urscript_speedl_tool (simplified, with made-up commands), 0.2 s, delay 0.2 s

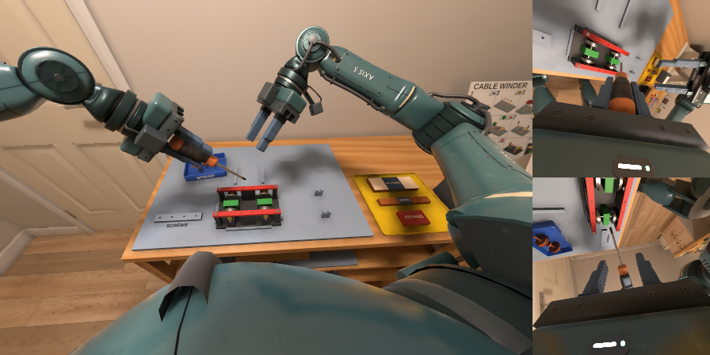R -22 240 341, -54 73 -42, 44 -17 -88, 50. L -139 243 292, 61 77 19, 73 -63 24, 29. Base. Head -18 47. Camera 498, 0 73 68, 100 0 0

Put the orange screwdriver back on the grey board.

right: speedl(in_tool([-0.076, -0.022, 0.039, -0.02, -0.22, -0.03]), a=5)
right: rq_move(139)
left: speedl(in_tool([0.002, 0.000, -0.002, 0.00, 0.00, 0.00]), a=5)
left: rq_move(255)
set_base([0.000, 0.000, 0.00])
set_head([0.00, 0.00])
